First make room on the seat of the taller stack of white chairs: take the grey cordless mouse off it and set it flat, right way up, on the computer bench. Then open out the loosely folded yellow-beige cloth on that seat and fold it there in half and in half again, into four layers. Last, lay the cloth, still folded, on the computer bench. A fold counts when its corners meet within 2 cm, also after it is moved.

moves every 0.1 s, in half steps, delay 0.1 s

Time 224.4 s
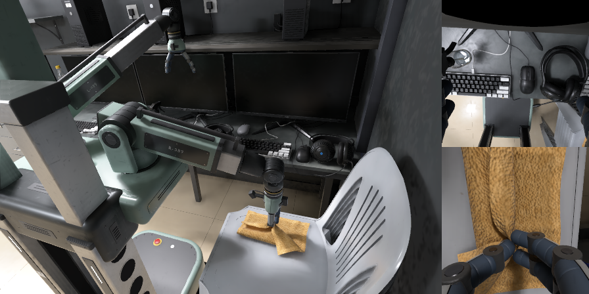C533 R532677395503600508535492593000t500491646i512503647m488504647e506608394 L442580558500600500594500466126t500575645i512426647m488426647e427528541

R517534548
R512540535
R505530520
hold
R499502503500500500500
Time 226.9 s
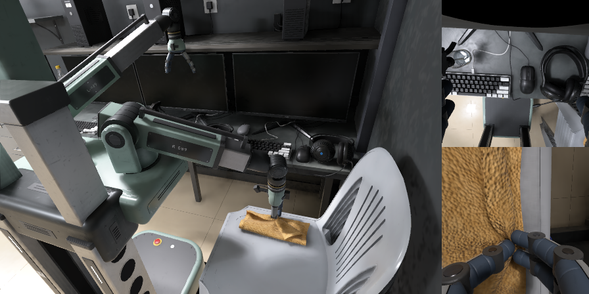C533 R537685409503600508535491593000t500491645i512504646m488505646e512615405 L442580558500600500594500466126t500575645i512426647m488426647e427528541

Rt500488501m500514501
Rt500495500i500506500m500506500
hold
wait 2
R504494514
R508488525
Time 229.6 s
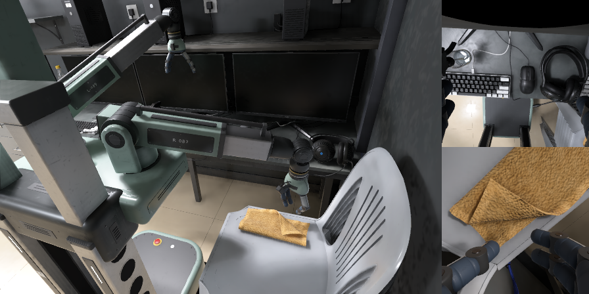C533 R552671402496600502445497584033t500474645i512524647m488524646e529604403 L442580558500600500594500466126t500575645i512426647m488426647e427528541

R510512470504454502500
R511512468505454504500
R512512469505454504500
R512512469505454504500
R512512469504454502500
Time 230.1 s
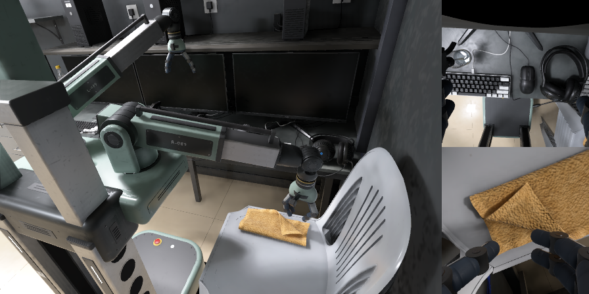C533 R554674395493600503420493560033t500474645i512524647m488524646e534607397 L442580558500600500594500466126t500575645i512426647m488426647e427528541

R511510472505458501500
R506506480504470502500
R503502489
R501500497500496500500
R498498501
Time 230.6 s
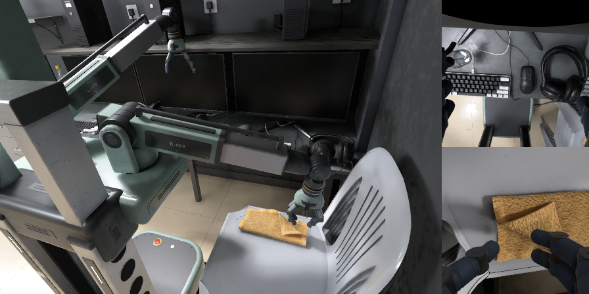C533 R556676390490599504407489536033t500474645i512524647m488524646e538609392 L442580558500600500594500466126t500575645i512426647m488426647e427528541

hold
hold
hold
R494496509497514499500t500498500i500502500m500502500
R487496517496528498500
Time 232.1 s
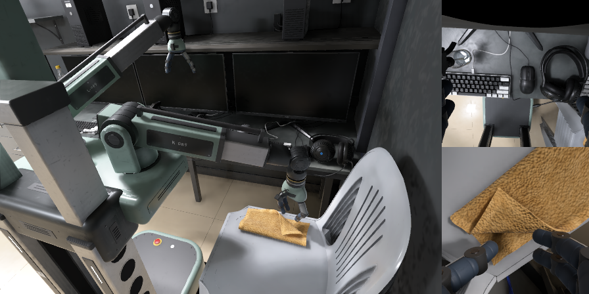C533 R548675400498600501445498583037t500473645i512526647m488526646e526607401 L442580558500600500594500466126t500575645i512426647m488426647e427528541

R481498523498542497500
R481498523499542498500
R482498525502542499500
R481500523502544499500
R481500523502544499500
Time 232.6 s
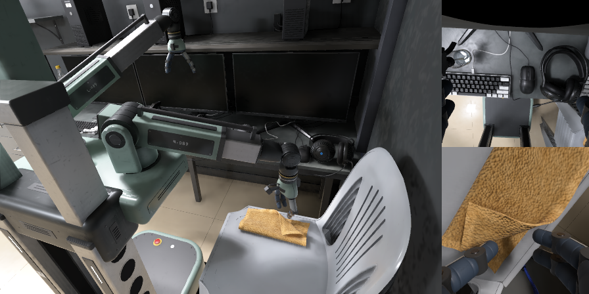C533 R544675405500600500477500597037t500473645i512526647m488526646e520607406 L442580558500600500594500466126t500575645i512426647m488426647e427528541

R480502524500542500500
R480502524501542502500
R480502524503542501500
R481502523503544501500
R481502523502542499500
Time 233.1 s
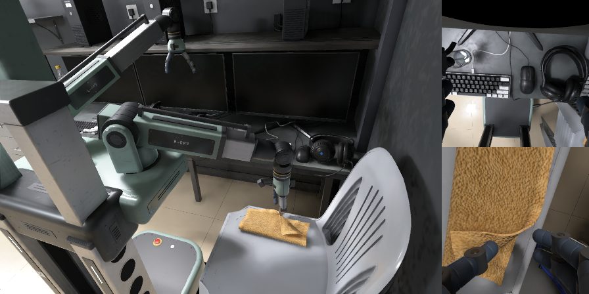C533 R540676410500600501506499600037t500473645i512526647m488526646e516608409 L442580558500600500594500466126t500575645i512426647m488426647e427528541

R481502523500542500500
R483502522500540500500
R488500514500528500500
R494500509
hold
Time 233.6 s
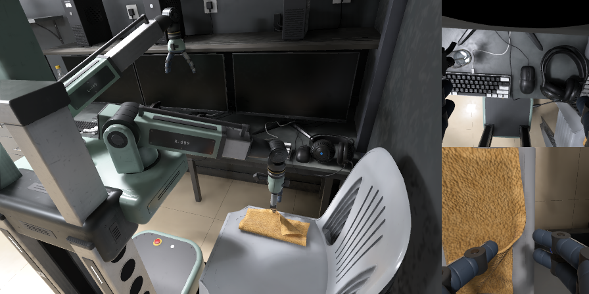C533 R537677414501600501533498594037t500473645i512526647m488526646e513608412 L442580558500600500594500466126t500575645i512426647m488426647e427528541

hold
hold
R502518499497500502500t500499500i500501500m500501500
R502538499492500502500
R503552498489500505500
R502552499490500503500
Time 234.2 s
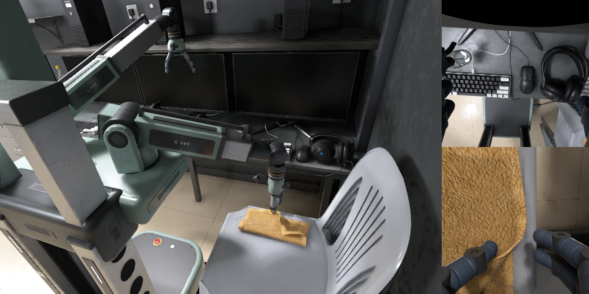C533 R537681414500600499534501594038t500472645i512527647m488527646e513610413 L442580558500600500594500466126t500575645i512426647m488426647e427528541

R502544499492500502500
R500534500
R498520501
hold
hold
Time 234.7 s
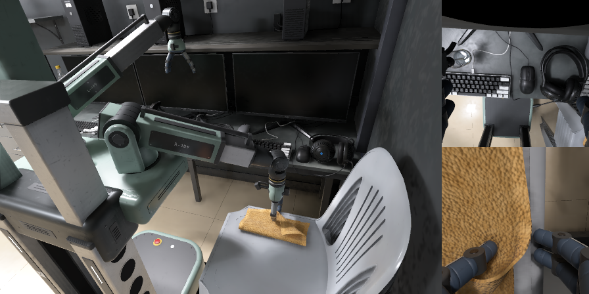C533 R538689414498600494534506594038t500472645i512527647m488527646e515618416 L442580558500600500594500466126t500575645i512426647m488426647e427528541

hold
Rt500505499i500497499m500497499
Rt500510497i500492498m500492498
Rt500516495i500488497m500488497
Rt500514495i500489497m500489497
Rt500505500i500495500m500496500
Rt500498502i500500501
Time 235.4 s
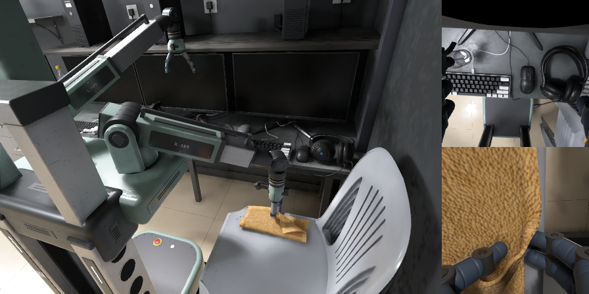C533 R537689414498600494534506594012t500487641i512516644m488516644e515619416 L442580558500600500594500466126t500575645i512426647m488426647e427528541

R499498498t500496503m500502502
R498498497t500498502i500500501m500500501
R499498494498500501500t500503500i500496500m500496500
R496498493t500506498i500494499m500494499
R496498493t500511496i500491497m500491497
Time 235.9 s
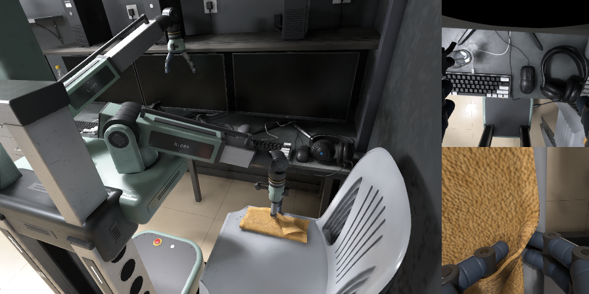C533 R537689413498600494534506594014t500485643i512516645m488516645e515619415 L442580558500600500594500466126t500575645i512426647m488426647e427528541

R496496493t500510496i500491497m500491497
R498496492t500508497i500493498
R498496492502500499500t500505499i500495499m500495499
R496496493503500498500t500505499i500495499m500495499
R496496493508500498500
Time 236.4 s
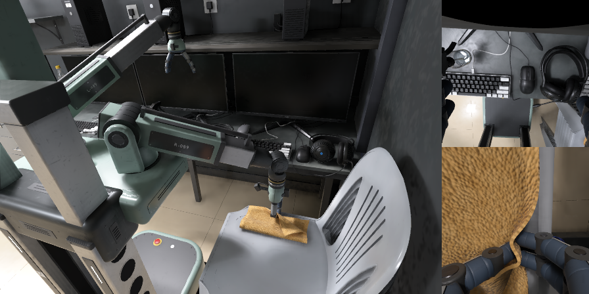C533 R537689411498600494534506594000t500494641i512508643m488508643e515618414 L442580558500600500594500466126t500575645i512426647m488426647e427528541

R495494491510500497500t500506498i500494498m500494498
R497494490510500497500i500493498m500493498
R495494491t500507497
R496494493503500498500
R497494495503500498500t500508497i500493498m500493498
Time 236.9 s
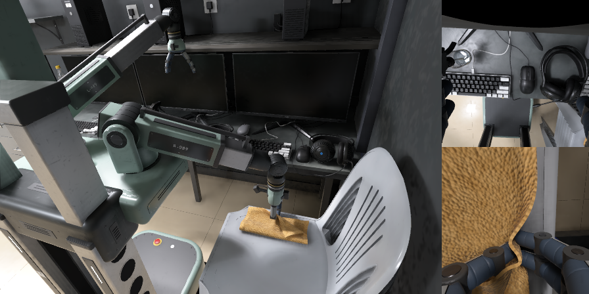C533 R536689410500600500534500594000t500494642i512507644m488508644e513618410 L442580558500600500594500466126t500575645i512426647m488426647e427528541

R498494497i500493497
Ri500492497m500492497
R499496498t500509496
Ri500491497
hold
Rm500491497
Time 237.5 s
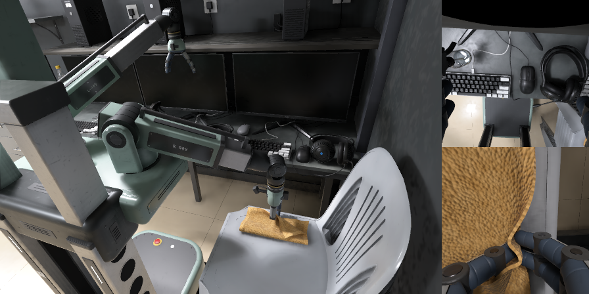C533 R536688409501600501534498594000t500495642i512507645m488507645e512617409 L442580558500600500594500466126t500575645i512426647m488426647e427528541

R499496498i500491496
R496482493
R492466484502500499500t500510495m500491496
R490456476
R487454468503500501500
R484456463504498500500
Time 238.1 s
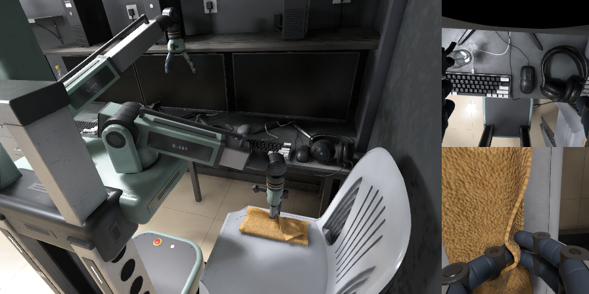C533 R535683406501600502534497594000t500494643i512507645m488507645e510612405 L442580558500600500594500466126t500575645i512426647m488426647e427528541

R480458456508496498500
R479460454510494497500
R481462453508494498500
R486474469
R492486484502498499500
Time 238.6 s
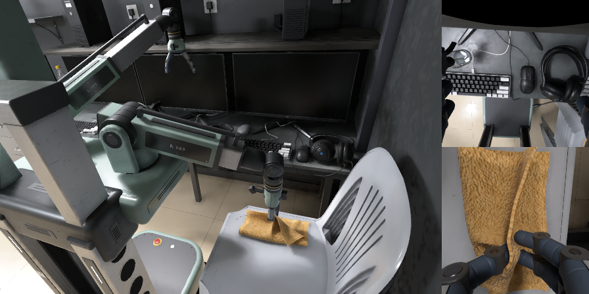C533 R531675397502600508531492595000t500494643i512507645m488507645e506606397 L442580558500600500594500466126t500575645i512426647m488426647e427528541

hold
hold
hold
hold
hold
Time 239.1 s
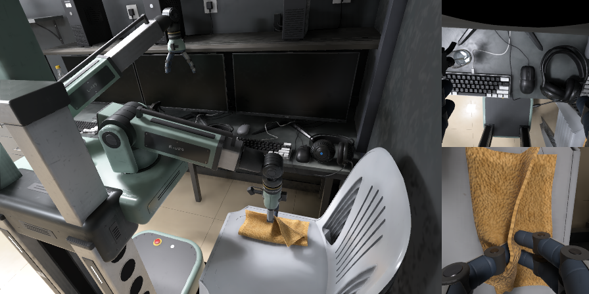C533 R531673395503600508530491595000t500494643i512507645m488507645e505605395 L442580558500600500594500466126t500575645i512426647m488426647e427528541

hold
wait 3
R502502508487496506500
R505506516473490509500
R507508524462488514500
R506510525458486516500
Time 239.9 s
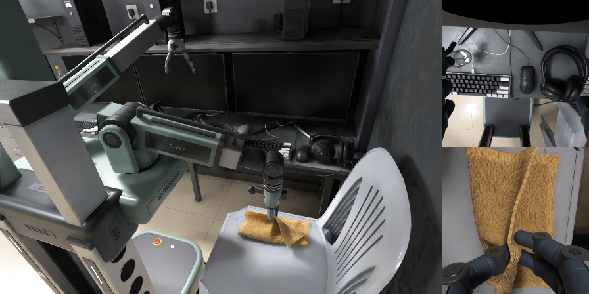C533 R531674397499600499527501596000t500494643i512507645m488507645e508606402 L442580558500600500594500466126t500575645i512426647m488426647e427528541

R507510524459488518500
R507512524459488518500
R507514524462488518500
R506518525461486517500
R506524525461486517500
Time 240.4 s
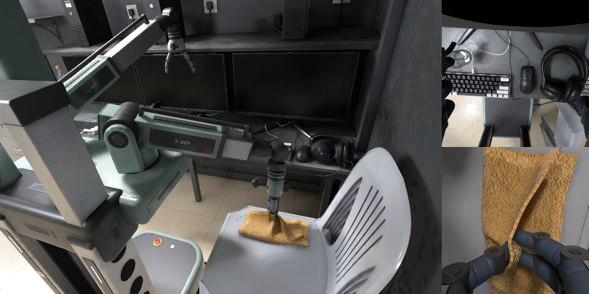C533 R532677400489595472517530594000t500494643i512507645m488507645e515611416 L442580558500600500594500466126t500575645i512426647m488426647e427528541

R506528525459486518500
R505534523459488518500
R504534521463490516500
R502524515474492511500
hold
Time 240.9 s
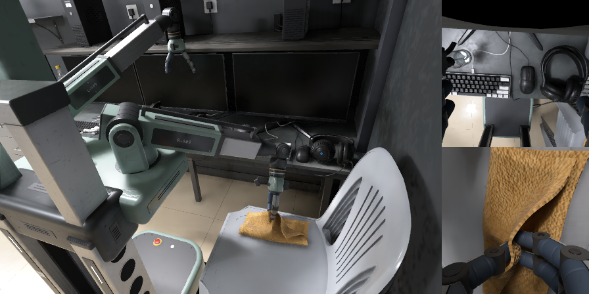C533 R533683405482581443503558582000t500494643i512507645m488507645e522624434 L442580558500600500594500466126t500575645i512426647m488426647e427528541

hold
hold
hold
hold
hold
R500498500510504494500t500516492i500487494m500487494
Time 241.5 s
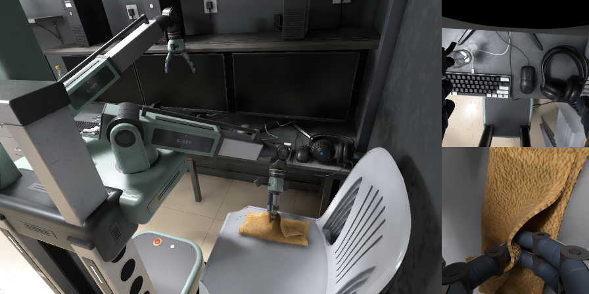C533 R534685406481577439500562578000t500494643i512507645m488506645e523627437 L442580558500600500594500466126t500575645i512426647m488426647e427528541

R500498500521510488500t500517490i500485493m500486493
R499498498527512483500t500518490
R499498498531514481500m500485493
R499500498531514481500
R498498501531514481500
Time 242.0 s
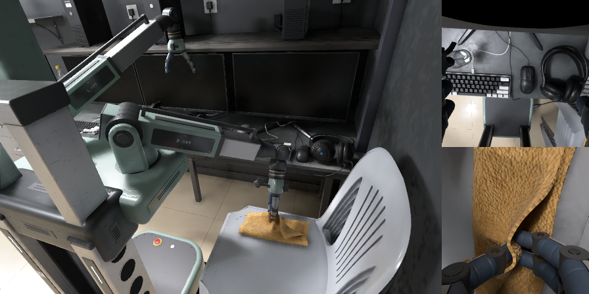C533 R534685406486588456513546588000t500495643i512506645m488506645e520621429 L442580558500600500594500466126t500575645i512426647m488426647e427528541

R498498501531514481500
R500498500532514483500
R499500498532516483500
R499500498529514487500
R499498498520510490500t500509495i500492496m500492496
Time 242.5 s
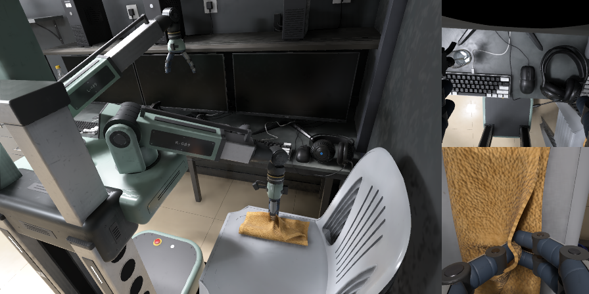C533 R534686406493597476526525593000t500495643i512506645m488506645e516617420 L442580558500600500594500466126t500575645i512426647m488426647e427528541

R500498500t500494500i500505500m500505500
Rt500483502i500514501m500514501
Rt500481503i500516502m500516502
Ri500514502m500514502
R498498501t500494501i500506501m500506501
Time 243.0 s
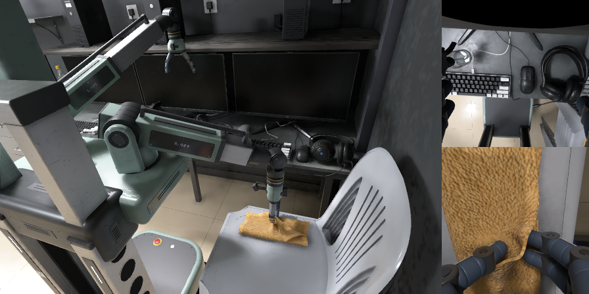C533 R534686406495598483530518594021t500480645i512518646m488518646e514616415 L442580558500600500594500466126t500575645i512426647m488426647e427528541

hold
hold
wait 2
R506496510
R512492521
R519480528
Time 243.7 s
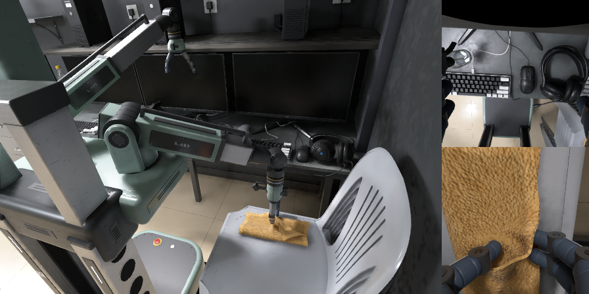C533 R535685408495598483529518594028t500477645i512522647m488522647e514616416 L442580558500600500594500466126t500575645i512426647m488426647e427528541

R522466529
R524448520
R522438513502498499500
R516444500504488500500
R510458489508476498500
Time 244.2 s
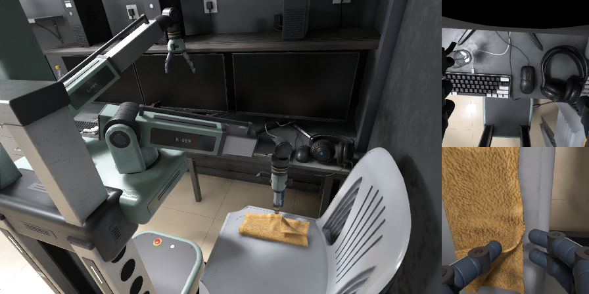C533 R540676412496599484528517595028t500477645i512522647m488522647e518608419 L442580558500600500594500466126t500575645i512426647m488426647e427528541

R505472481510466494500
R503480475511462491500
R501482471511460491500
R500484469509458492500
R501486467508458490500
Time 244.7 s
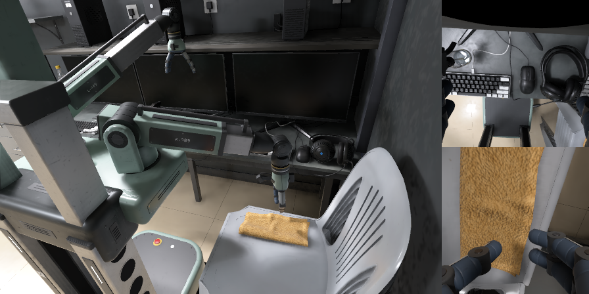C533 R541671407503600491504509599028t500477645i512522647m488522647e515604413 L442580558500600500594500466126t500575645i512426647m488426647e427528541

R498490466508458490500
R500492465507460489500
R497492464505460490500
R498494462506460491500
R498498459509458492500
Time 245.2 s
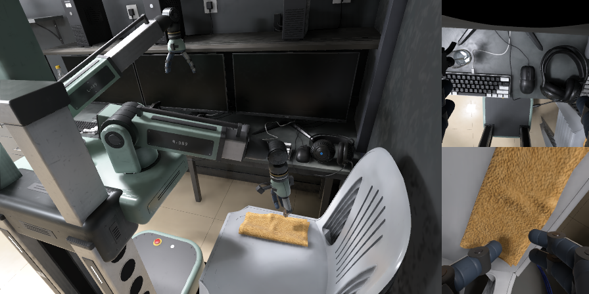C533 R541670400512599499474504596028t500477645i512522647m488522647e510603404 L442580558500600500594500466126t500575645i512426647m488426647e427528541

R499502456509458492500
R498504454509458492500
R498506454509458492500
R498508454508458490500
R498508454508460490500
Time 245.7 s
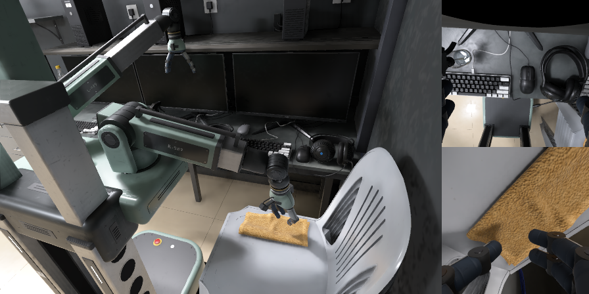C533 R541671389516598512443500582028t500477645i512522647m488522647e508604388 L442580558500600500594500466126t500575645i512426647m488426647e427528541

R497508457507462489500
R497504472505474492500
R499502487502486496500
R499498498
hold
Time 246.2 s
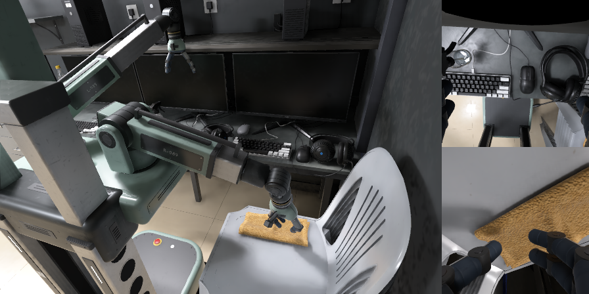C533 R541672384518597518429500570028t500477645i512522647m488522647e507606381 L442580558500600500594500466126t500575645i512426647m488426647e427528541

hold
R516504507494488506500t500498500i500503500m500503500
R533510515488476512500
R548516522484466517500t500498500i500502500
R551516523485464518500m500501500
R553516522485462518500
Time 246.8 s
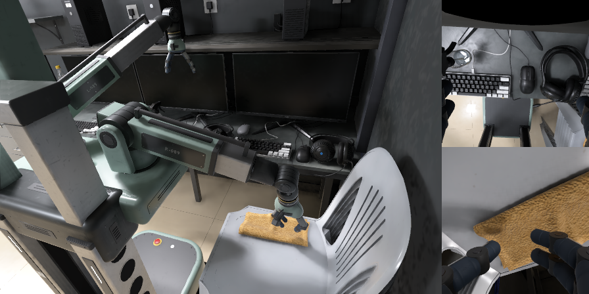C533 R545674385511598515422499562032t500475645i512524647m488524647e515607383 L442580558500600500594500466126t500575645i512426647m488426647e427528541

R551514523486462520500
R551514523486462520500
R548514522489466521500
R534510514494476513500
R516504507497488507500
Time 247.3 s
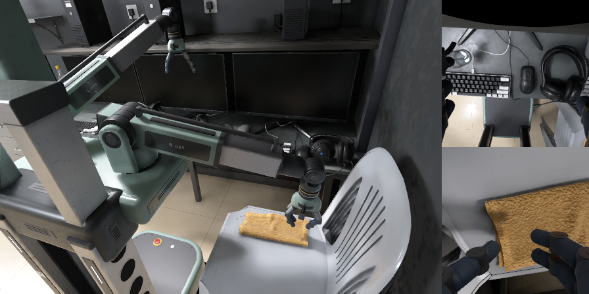C533 R557678390492600504407491536033t500475645i512524647m488525647e539611392 L442580558500600500594500466126t500575645i512426647m488426647e427528541

hold
hold
hold
R498518501
R498536501
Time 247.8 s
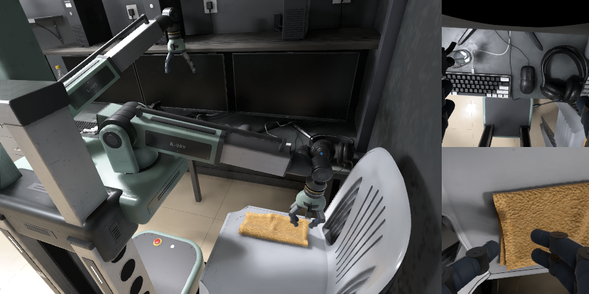C533 R558679391490599503406490534033t500475645i512524647m488525647e540611393 L442580558500600500594500466126t500575645i512426647m488426647e427528541

R499548503500498500500
R499544503
R498538501
R498528501
R498518501
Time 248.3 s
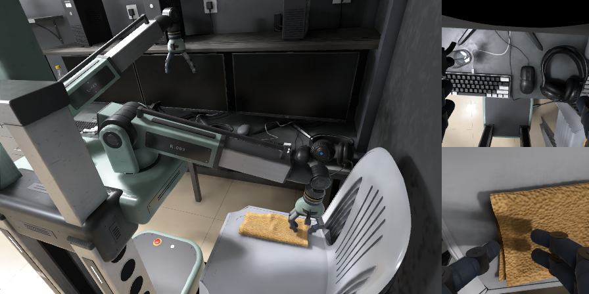C533 R558687391490599503406490533033t500475645i512524647m488525647e540619393 L442580558500600500594500466126t500575645i512426647m488426647e427528541

hold
hold
Rt500498501
Rt500503501i500494500m500495500
hold
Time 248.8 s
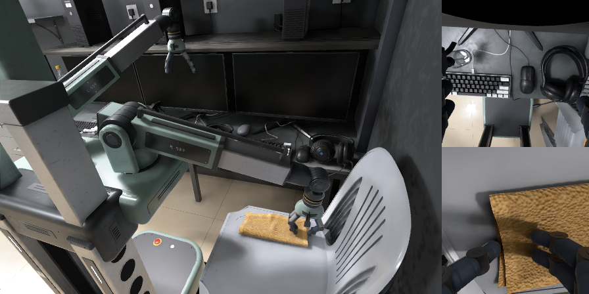C533 R558689391491600503406490533032t500476645i512524647m488524647e540620393 L442580558500600500594500466126t500575645i512426647m488426647e427528541

Rt500504501m500495500
Rt500504500i500494500m500495500
Rt500505500i500494500m500495500
Rt500505500i500494500m500495500
Rt500504500i500494499m500495500
